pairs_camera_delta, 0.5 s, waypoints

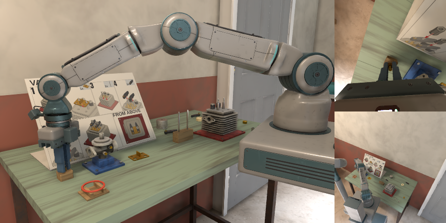R -288 153 716, 2 98 21, 29 -20 94, 11. Base. Camera 336, 0 -98 -21

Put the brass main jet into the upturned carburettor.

position x=+0 y=-18 z=-3 rotation rx=+0.5 ry=-0.1 rz=+0.6 grip=-11 | base forward=+0 left=+0 turn_left=+0.0
